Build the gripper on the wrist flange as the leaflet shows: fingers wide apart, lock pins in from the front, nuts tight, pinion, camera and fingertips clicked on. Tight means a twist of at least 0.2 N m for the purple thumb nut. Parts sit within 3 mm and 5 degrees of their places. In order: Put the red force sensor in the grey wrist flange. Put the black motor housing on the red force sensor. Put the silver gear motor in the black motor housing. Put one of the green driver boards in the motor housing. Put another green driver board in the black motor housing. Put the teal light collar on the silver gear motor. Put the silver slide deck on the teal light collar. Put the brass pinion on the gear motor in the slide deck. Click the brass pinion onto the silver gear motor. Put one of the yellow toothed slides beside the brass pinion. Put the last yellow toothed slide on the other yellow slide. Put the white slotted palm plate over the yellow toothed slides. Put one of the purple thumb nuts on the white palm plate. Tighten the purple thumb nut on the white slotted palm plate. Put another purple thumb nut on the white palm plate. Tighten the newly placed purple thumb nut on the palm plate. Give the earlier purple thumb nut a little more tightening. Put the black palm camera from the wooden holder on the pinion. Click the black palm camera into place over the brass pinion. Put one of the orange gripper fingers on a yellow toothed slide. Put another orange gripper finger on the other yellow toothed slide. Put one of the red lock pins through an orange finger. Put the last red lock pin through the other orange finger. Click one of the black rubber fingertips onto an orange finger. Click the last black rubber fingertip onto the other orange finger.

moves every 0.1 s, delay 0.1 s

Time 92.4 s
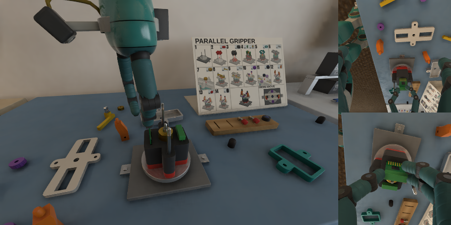C531 R487525292503600502459500591027t500478645i512518645m488525647e559469300 L425506274530595505490498600126t500575645i512426647m488426647e363450211 E491530

hold
hold
hold
R500502500501500500500
R500503499
R500503499
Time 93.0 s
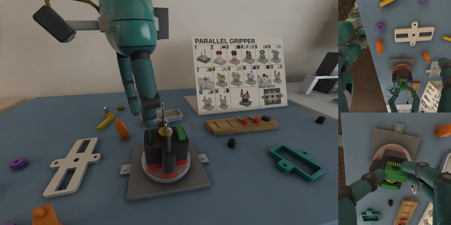C531 R487526292503600503459499591027t500478645i512518645m488525647e559469300 L425506274530595505490498600126t500575645i512426647m488426647e363450211 E491530

R500503500
hold
Rt500505499m500489497
hold
hold
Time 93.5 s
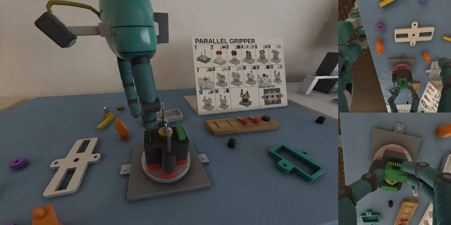C531 R487526292503600503459499591027t500477645i512518645m488524647e559470300 L425506274530595505490498600126t500575645i512426647m488426647e363450211 E491530

R500508500
R500517500
R500520500
R500517500
R500514500
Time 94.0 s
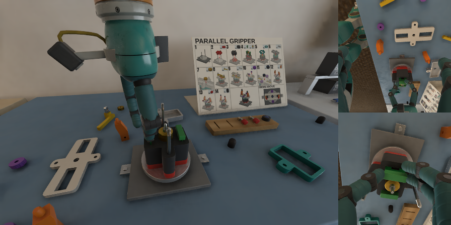C531 R487534292503600503459499591027t500477645i512518645m488524647e559474300 L425506274530595505490498600126t500575645i512426647m488426647e363450211 E491530

R500510500
R500505500
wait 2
Rt500505499m500493498
Rt500502500m500498500
Rt500499500i500501500m500501500
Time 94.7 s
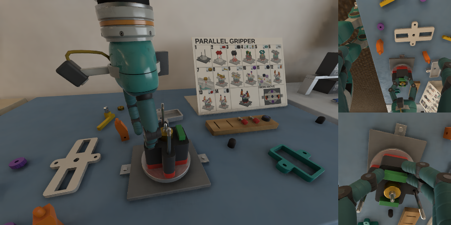C531 R487536292503600503459499591027t500477645i512518645m488524647e559475299 L425506274530595505490498600126t500575645i512426647m488426647e363450211 E491530

Rt500498500i500502500m500502500
Rt500496500i500504500m500503500
Rt500496500i500504500m500503500
Ri500505501m500502500
Ri500505501m500500499
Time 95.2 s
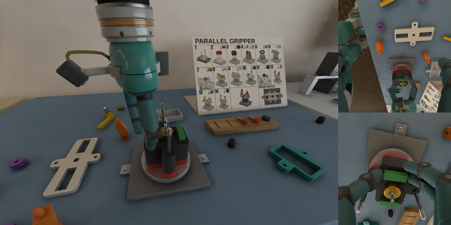C531 R487536292503600503459499591035t500473645i512522645m488528647e559475299 L425506274530595505490498600126t500575645i512426647m488426647e363450211 E491530

R500499500t500499500i500505501m500499500
R500494501500500501500
R500487501
R500479500499500501500
R500474499498500501500
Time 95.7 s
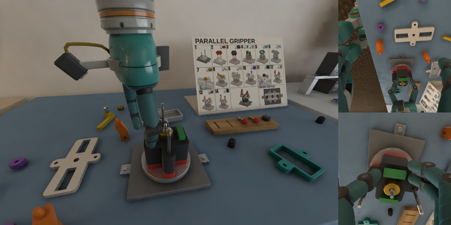C531 R487533292502600503459498591039t500471645i512527646m488528647e560473300 L425506274530595505490498600126t500575645i512426647m488426647e363450211 E491530

R500472500498500501500
R500474500
R501484500499500501500
R500494500
hold
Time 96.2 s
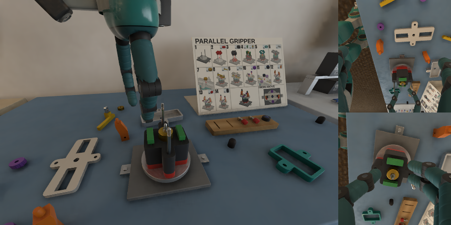C531 R487521292500600500459500591039t500471645i512527646m488528647e561468300 L425506274530595505490498600126t500575645i512426647m488426647e363450211 E491530

hold
R510494500t500496500i500505501m500504500
R522487501t500487500i500513501m500513500
R536486502t500480500i500521500m500520500
R546490502t500475500i500525500m500525500
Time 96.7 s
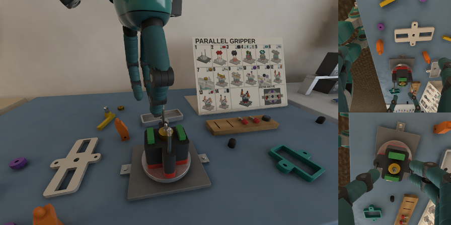C531 R493517292500600500459500591054t500464646i512535647m488535647e570465299 L425506274530595505490497600126t500575645i512426647m488426647e363450211 E491530

R551494501t500479500i500522500m500522500
R552496501m500514499
R552498502i500506499
R552500502e550492475
R552500502
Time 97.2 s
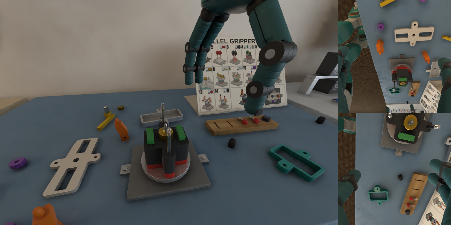C531 R521514294500600500459500591102t500440646i512559647m488559647e599462289 L425506274530595505490497600126t500575645i512426647m488426647e363450211 E491530

R551500502
R551503502
R551506501500500499500
R549513501
R545522502
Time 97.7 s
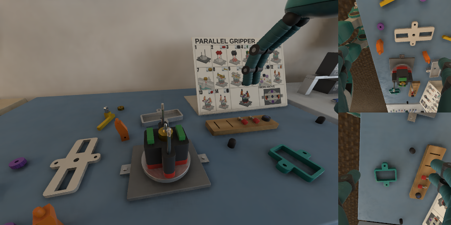C531 R549516294500600500459500591103t500439646i512560646m488560647e622458269 L425506274530595505490497600126t500575645i512426647m488426647e363450211 E491530

R538532502
R530539501
R521541501
R515539501
R509532500e500508500
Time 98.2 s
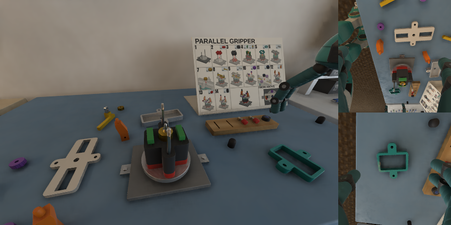C531 R566536295500600499460501591103t500439646i512560646m488560647e629461259 L425506274530595505490498600126t500575645i512426647m488426647e363450211 E491530

R505523500
R502511500
hold
R500500500
hold
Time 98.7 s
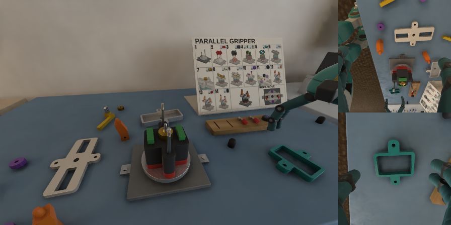C531 R568544295500600500460500591103t500439646i512560646m488560647e629462259 L425506274530595505490497600126t500575645i512426647m488426647e363450211 E491530

R500501501
R502507501
R505515502
R506521502
R505523502
R503520501
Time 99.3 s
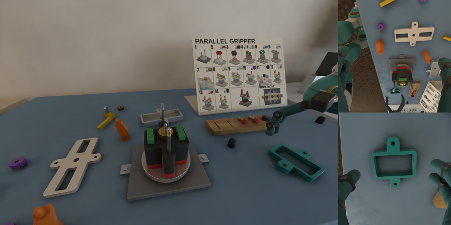C531 R570551296500600499460501592103t500439646i512560646m488560647e629466259 L425506274530595505490498600126t500575645i512426647m488426647e363450211 E491530

R502516500
R501513500
R501510500
hold
R500501500499500500500
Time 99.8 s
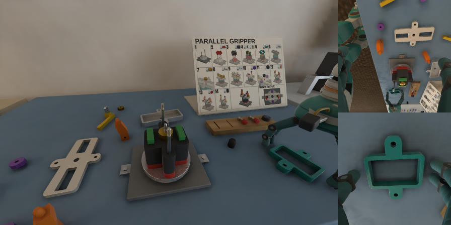C531 R571558296500600500460501592103t500439646i512560646m488560647e629470260 L425506274530595505490498600126t500575645i512426647m488426647e363450211 E491530

Rt500505500i500495500m500496500
Rt500513500i500487500m500488500
Ri500487500m500488500
Ri500487500m500488500
Ri500488500m500488500
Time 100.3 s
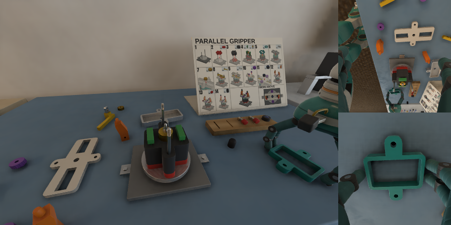C531 R570558296500600499460501592082t500450646i512549646m488549646e629470260 L425506274530595505490498600126t500575645i512426647m488426647e363450211 E491530

Rt500495500i500498500m500499500
Rt500501500i500498500m500499500
Rt500508501i500497500m500498500
Rm500495500
Rt500513500i500491500m500489500
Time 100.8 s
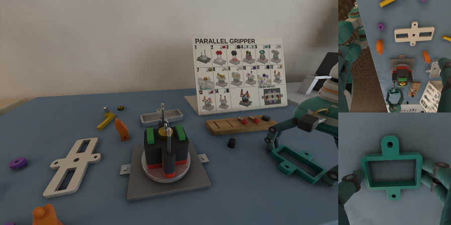C531 R570558296500600499460501592080t500448646i512546646m488546647e629470260 L425506274530595505490498600126t500575645i512426647m488426647e363450211 E491530

hold
R500498500i500490500
R500496500t500510500
R500492500
R500489500
R500486500
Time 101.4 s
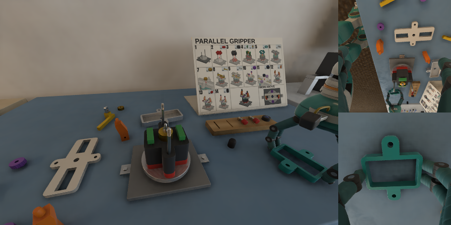C531 R570556296500600499460501591079t500448646i512545647m488545647e629468259 L425506274530595505490498600126t500575645i512426647m488426647e363450211 E491530

R500484500
R500487500
R500492500
hold
hold
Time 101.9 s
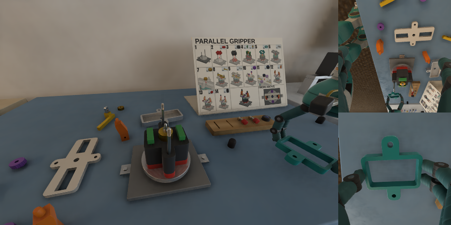C531 R570550296500600499460501591079t500448646i512545647m488545647e629465258 L425506274530595505490498600126t500575645i512426647m488426647e363450211 E491530

R500500500
hold
R499499500
R496493500500504500500
R493487500500509500500
R490480500500513500500
R487475500500516500500
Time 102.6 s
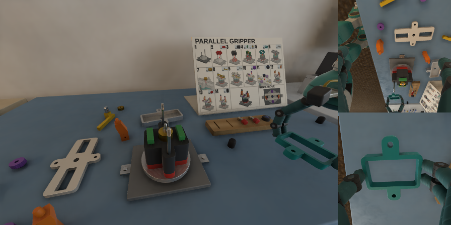C531 R568544296500600499471501596079t500448646i512545647m488545647e629464259 L425506274530595505490498600126t500575645i512426647m488426647e363450211 E491530

R485473500500517500500
R485473500500517500500
R485473499500517500500
R484474500500517500500
R482475500500517500500e492494512
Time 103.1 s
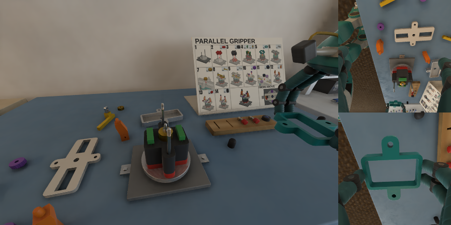C531 R560530296500600499503501600079t500448646i512545647m488545647e626461263 L425506274530595505490498600126t500575645i512426647m488426647e363450211 E491530

R481476500500518500500e489494514
R479478499499518500500
R477480500499517500500
R475483500500517500500
R473485500500517500500
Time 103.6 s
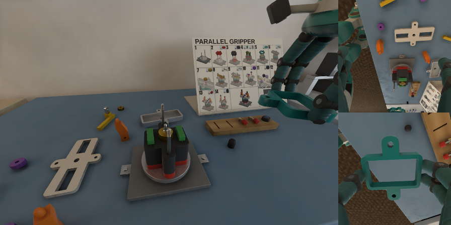C530 R548518296501600499535501594079t500448646i512545647m488545647e619460273 L425507274530595505490498600126t500575645i512426647m488426647e363450211 E491530

R471489499500517500500
R470492499500518501500
R470496499500518501500
R470498499500517500500
R469500499500517500500
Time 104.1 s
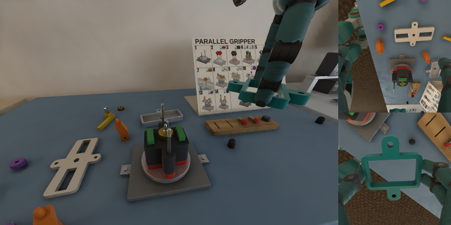C531 R532514295500600499564500577079t500448646i512545647m488545647e605462285 L425507274530595505490498600126t500575645i512426647m488426647e363450211 E491530

R469501500500518500500e472501519
R469502500500518500500e472500517
R469503500500517501500
R470504499500517501500
R470506499500517500500
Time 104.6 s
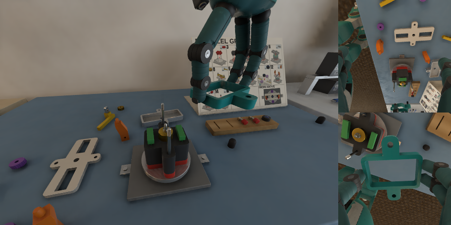C531 R515516295500600499585500552079t500448646i512545647m488545647e589463294 L425506274530595505490497600126t500575645i512426647m488426647e363450211 E491530

R470506500500517500500
R470506499500517501500
R473507499500516501500
R477507500500514500500
R482506500500511500500
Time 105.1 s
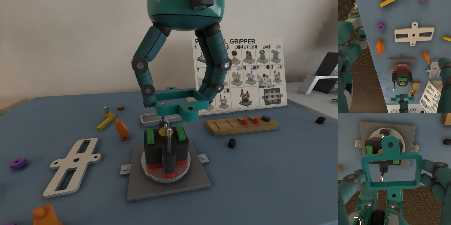C531 R500519295500600499597500524079t500448646i512545647m488545647e574466298 L425506274530595505490498600126t500575645i512426647m488426647e363450211 E491530

R487504499501508500500
R493502500
R498501500500501500500
hold
hold
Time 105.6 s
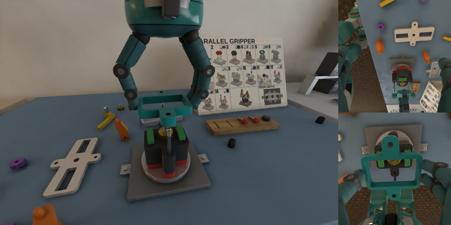C531 R496521294501600499599500517079t500448646i512545647m488545647e571466299 L425506274530595505490497600126t500575645i512426647m488426647e363450211 E491530

R501503501
R501507501
R501511500
R500511500
R499510500
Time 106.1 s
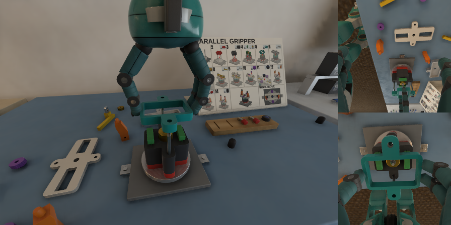C531 R496525295500600499599500517079t500448646i512545647m488545647e571469299 L425506274530595505490498600126t500575645i512426647m488426647e363450211 E491530

R500509500
R500507500
R500504500
hold
hold
